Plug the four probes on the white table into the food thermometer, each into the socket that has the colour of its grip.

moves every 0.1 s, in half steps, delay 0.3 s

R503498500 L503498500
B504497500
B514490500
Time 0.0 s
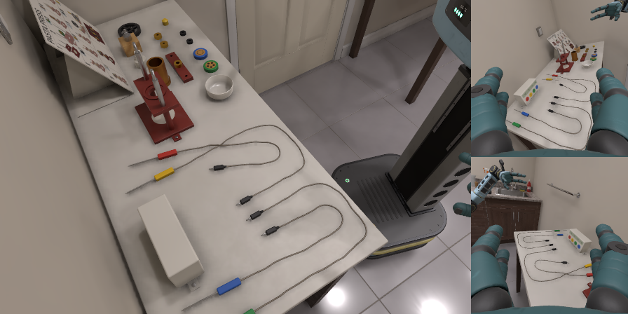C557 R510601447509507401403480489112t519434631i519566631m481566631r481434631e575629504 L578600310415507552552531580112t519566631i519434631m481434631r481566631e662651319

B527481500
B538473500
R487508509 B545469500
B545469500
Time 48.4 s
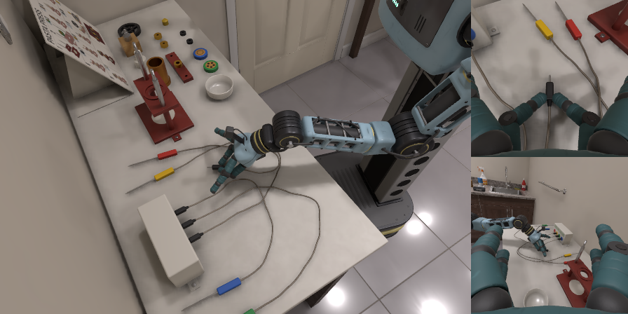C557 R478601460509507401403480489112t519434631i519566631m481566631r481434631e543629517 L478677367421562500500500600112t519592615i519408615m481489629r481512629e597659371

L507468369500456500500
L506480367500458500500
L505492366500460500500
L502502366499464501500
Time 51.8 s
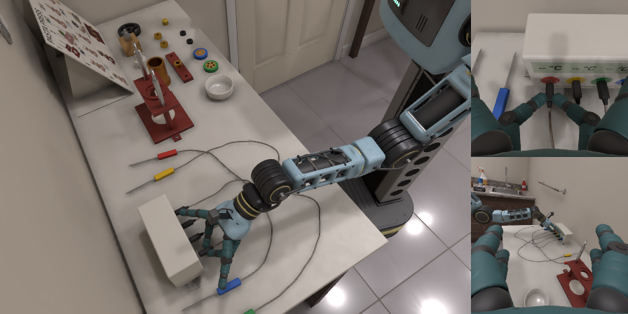C557 R479601460509507401403480489112t519434631i519566631m481566631r481434631e543629516 L473673308432562460450500586112t519592615i519408615m481489628r481511628e580650357

hold
hold
hold
hold
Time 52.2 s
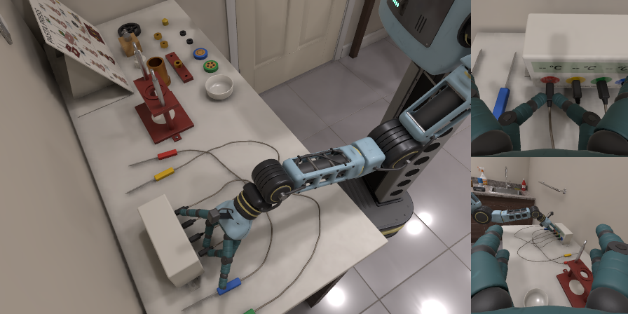C557 R478601460509507401403480489112t519434631i519566631m481566631r481434631e543629516 L473673308432562460450500586112t519592615i519408615m481489628r481511628e581650358

Lm500501498r500499498
Lm500491498r500510499
Lr500509498
Lm500492497r500508497
Lm500493501r500505501
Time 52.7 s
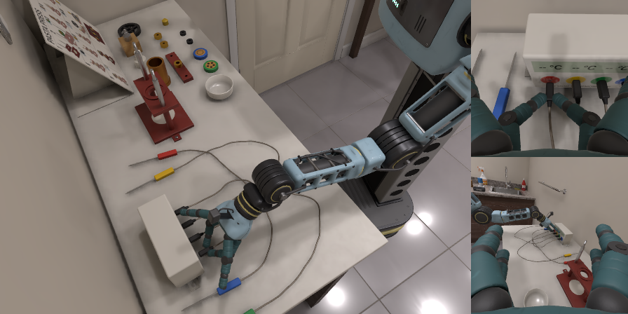C557 R478601460509507401403480489112t519434631i519566631m481566631r481434631e543629517 L473673308432562460450500586112t519592615i519408615m481489629r481512628e581650358

Lm500497504r500501504
Lm500501504r500498504
Lm500502503r500498503
hold
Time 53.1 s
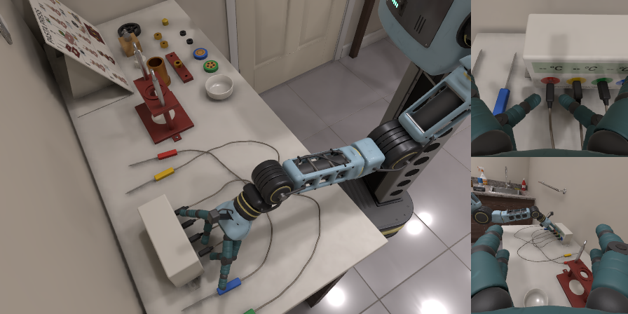C557 R478601460509507401403480489112t519434631i519566631m481566631r481434631e543629517 L473673308432562460449500586112t519592615i519408615m481480626r481521626e581650358

Lm500501501
hold
hold
L513504505
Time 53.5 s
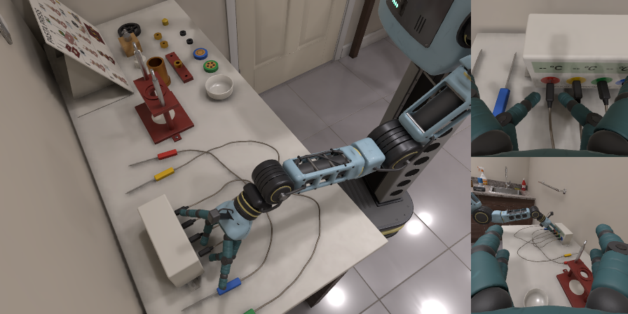C557 R478601460509507401403480489112t519434631i519566631m481566631r481434631e543629517 L473673308432562460450500586112t519592615i519408615m481480631r481520631e581650358

L521506511
L519506509
L513502505
hold
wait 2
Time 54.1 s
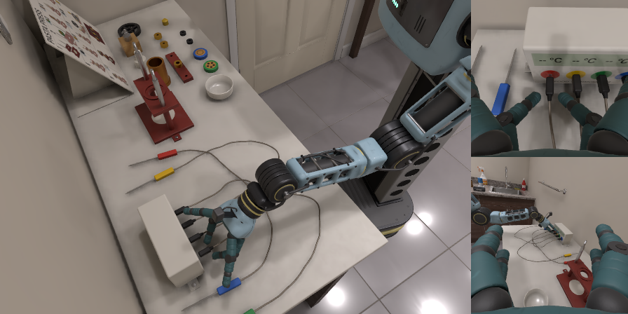C557 R478601460509507401403480489112t519434631i519566631m481566631r481434631e543629517 L475674309432561460450500586112t519592615i519408615m481480631r481520631e583652359

hold
Lm500508500r500493500
Lm500520492r500480492
Lm500520492r500480492
Lm500520490r500480490
